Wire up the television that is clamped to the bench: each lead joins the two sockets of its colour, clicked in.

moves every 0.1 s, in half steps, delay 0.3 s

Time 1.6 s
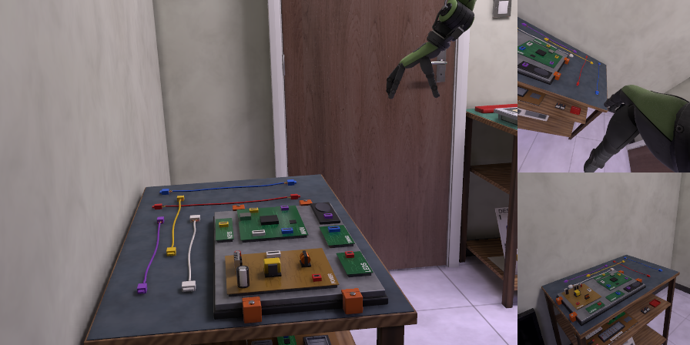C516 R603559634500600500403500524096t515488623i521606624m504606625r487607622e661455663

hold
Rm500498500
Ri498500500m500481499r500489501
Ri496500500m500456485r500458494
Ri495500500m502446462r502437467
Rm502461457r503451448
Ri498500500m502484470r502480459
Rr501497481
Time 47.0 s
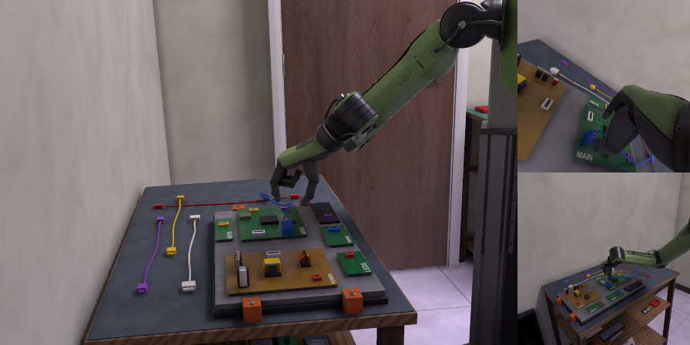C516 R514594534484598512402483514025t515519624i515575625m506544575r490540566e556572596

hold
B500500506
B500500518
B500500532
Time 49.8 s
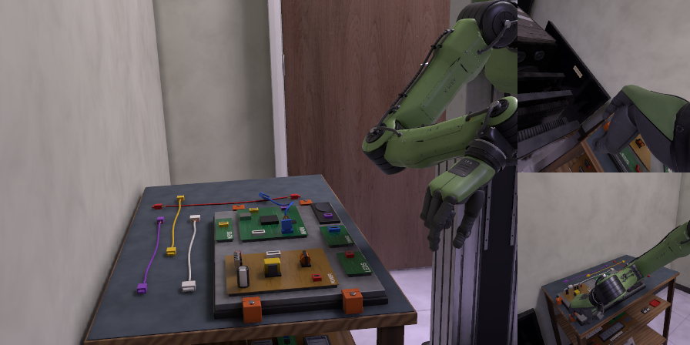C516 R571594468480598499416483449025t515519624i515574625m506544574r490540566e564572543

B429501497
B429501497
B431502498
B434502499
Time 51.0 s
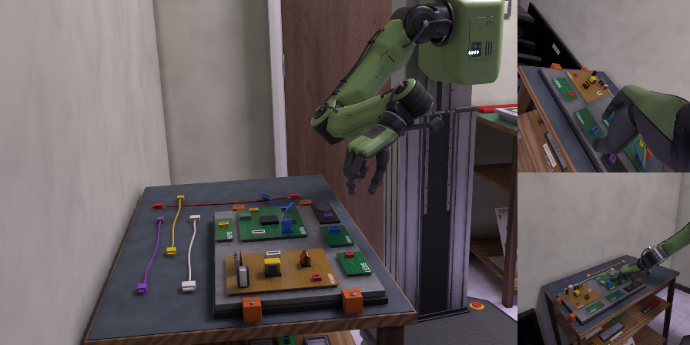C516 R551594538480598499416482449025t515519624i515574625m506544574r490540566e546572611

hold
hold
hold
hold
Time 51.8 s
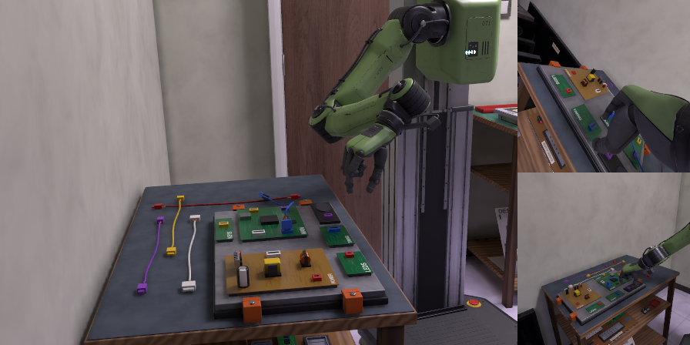C516 R551594540480598499416483449025t515519624i515574625m506544574r490540566e545572615

R439522573531486530500
R432526587536486534500
R433526589539486533500
R435526591541488531500
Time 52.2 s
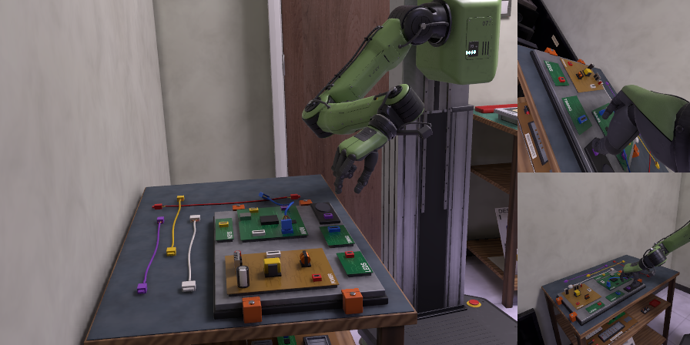C516 R542597551466593512422479441026t515519624i515575625m506544574r490540566e537566622

R437524593541490531500
R439524596541492529500
R440524598537494524500
R444526598532500522500
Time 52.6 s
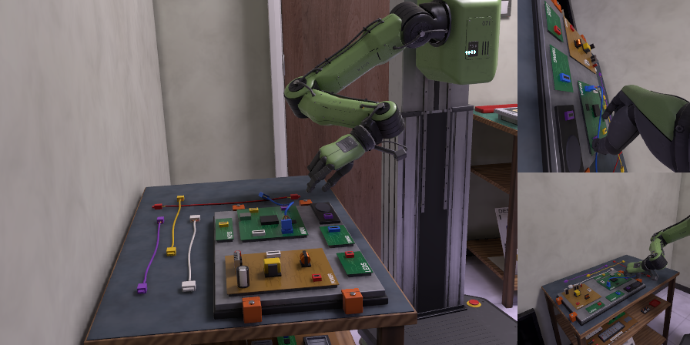C516 R528602570444577532433480428026t515519624i515575625m506544574r490540566e527554631

R446526600524506519500
R450526603518510516500
R454522601515512514500
R465516580509510511500
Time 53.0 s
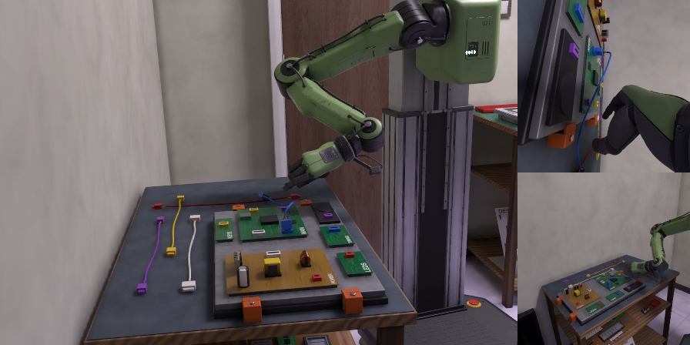C516 R517606589433559545437487424026t515519624i515575625m506544574r490540566e523545635

R476508554505508507500
R489504525
hold
R500500500500500500500
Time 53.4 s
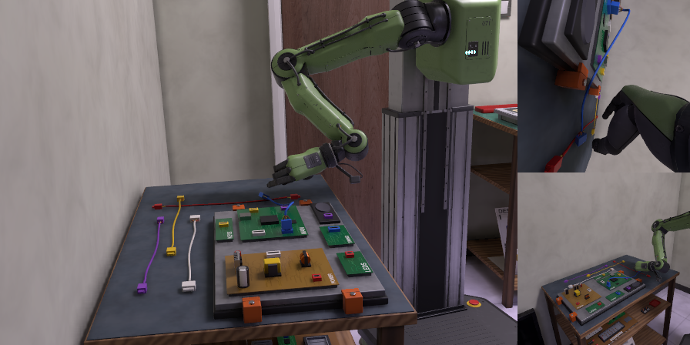C516 R508610609431548554433487427026t515518624i515575625m506544574r490540566e520539641

hold
R500500502498502500500
R493506507486506500500
R484514512476512501500
R480524516474510499500
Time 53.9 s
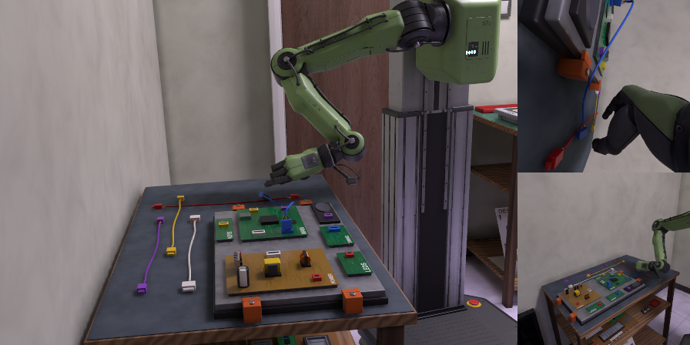C516 R507610610431548555433487427026t515518624i515575625m506544574r490540566e520539641

R478530518481504494500
R478528520487498492500
R480524516489498493500
R486520513493498493500
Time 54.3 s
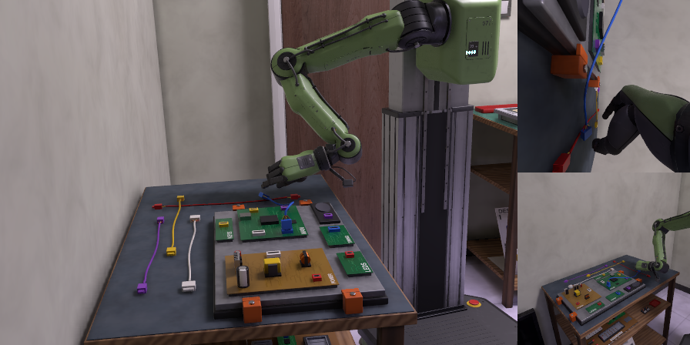C516 R505613612435555552428478434026t515518624i515575625m506544574r490540566e520539643

R491516509495500493500
R495510506
R498506504498500498500
hold
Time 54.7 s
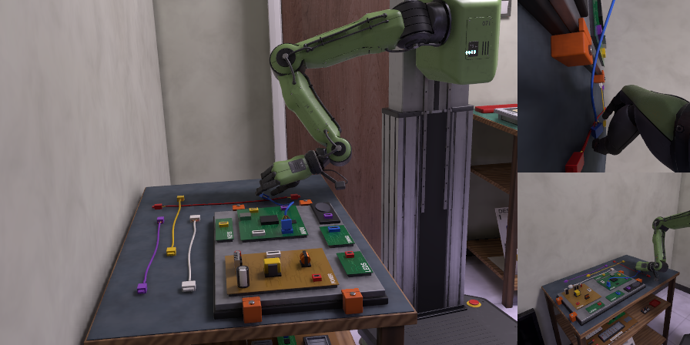C516 R501618615437562547428476435026t515518624i515575625m506544574r490540566e520535643

hold
hold
hold
hold
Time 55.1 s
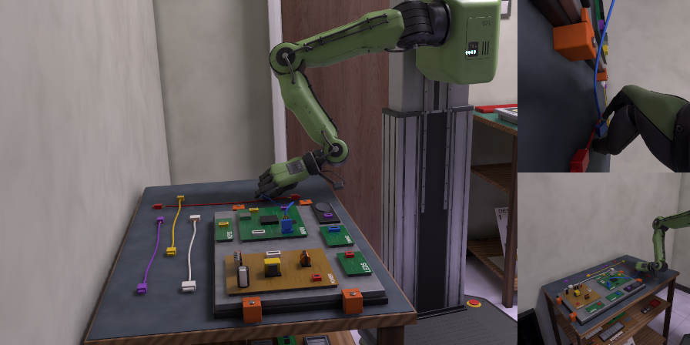C516 R500620616438564546428476435026t515518624i515575625m506544574r490540566e519535644

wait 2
Rt500505500i500496500
R498500498
Ri500496500
Rt500504500i500496500
Ri500496500
Rt500503500i500496500
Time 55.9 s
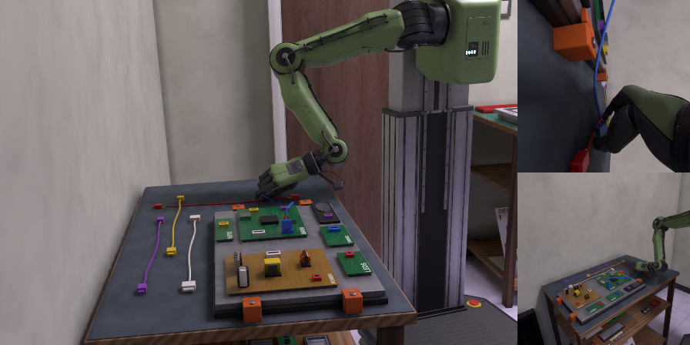C516 R500620616438564546428476435020t515523624i515572625m506544574r490540566e519535644

Rt500503500i500496500
Rt500504500i500496500
Rt500504500i500496500
Rt500504500i500496500
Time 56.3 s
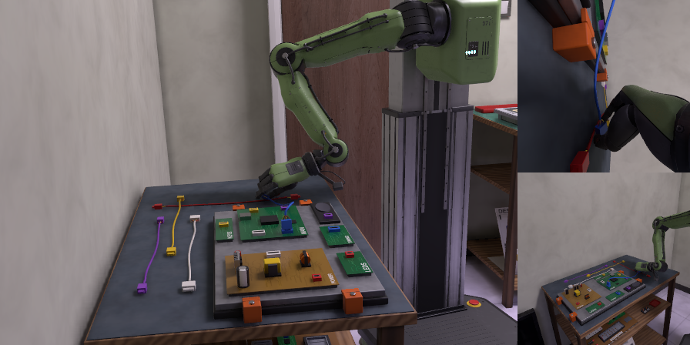C516 R500620616438564546428476435014t515526624i515567625m506544574r490540566e519535644

Rt500502499i500497499
Rt501509497i501490497m500500498r500500498
Rt502517495i503484495m500500497r500500497
Rt502519494i503482494m500500497r500500497
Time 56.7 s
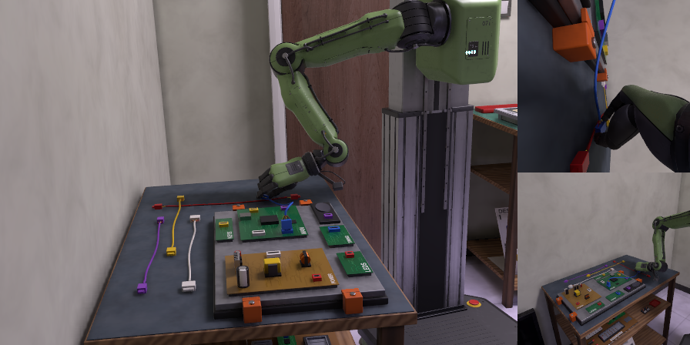C516 R500620616438564546428476435010t515529624i515565626m506544574r490540566e519535644

Rt502519494m500500497r500500497
Rm500500497r500500497
Rm500500497r500500497
Rm500500497r500500497
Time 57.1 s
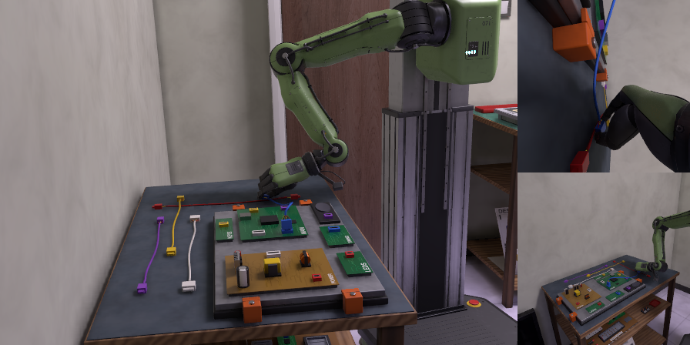C516 R500620616438564546428476435008t515531624i516563625m506544571r490540563e519535644

hold
Rm500500497r500501497
hold
R502496500500500502500t503519494i502482494m500500497
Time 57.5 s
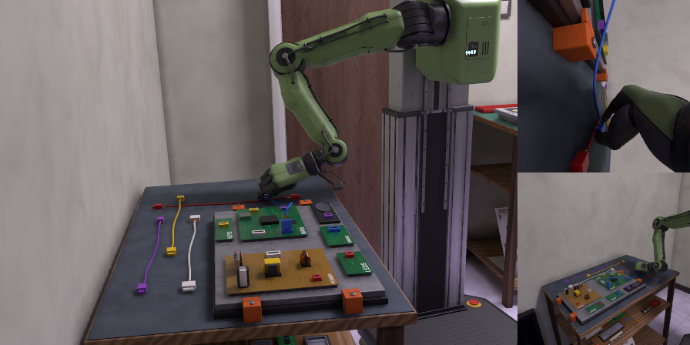C516 R500620616438564546428476435008t514531624i516563625m506544567r490540559e519535644

R502480500503500508500m500501498r500501499
R503462492510496515500
R507444457528480517500
R511436419544462517500
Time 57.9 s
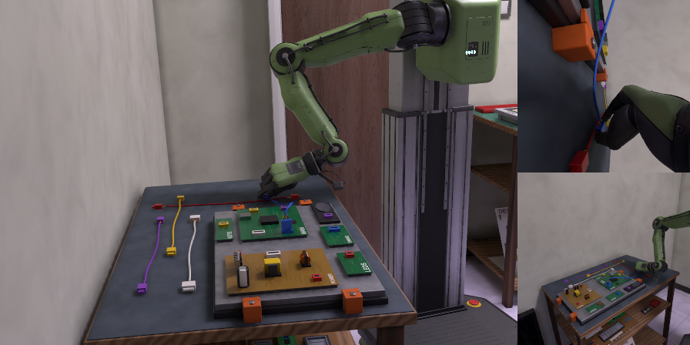C516 R500619616437562546428475435008t515531624i515563625m506544564r490542557e519535643

R518436397551454516500
R524442394545454513500
R532446395529460511500
R540448396511468505500
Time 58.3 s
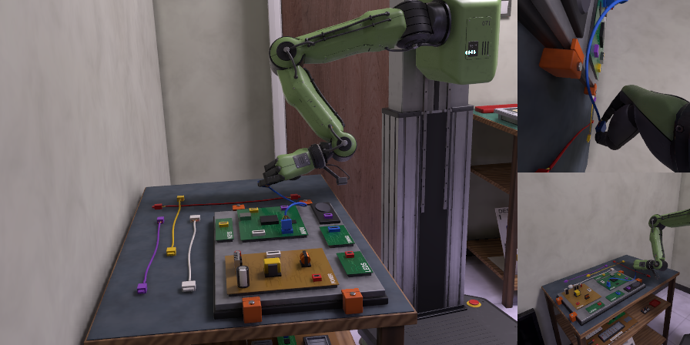C516 R501607605423545545444484419008t514531624i515563625m506545563r490542556e519531635

R550454395489478495500
R554460398470486482500
R553472409451496470500
R545482421440506461500
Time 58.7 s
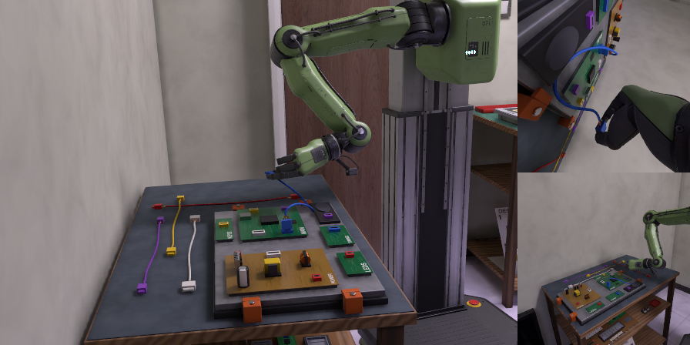C516 R507596582410533530467496406008t514531624i515563625m506545563r490542556e520524620

R540492432435514454500
R535498442435518452500
R532502447437520450500
R530504449439522451500t504519494i503482493m500500499r500501500
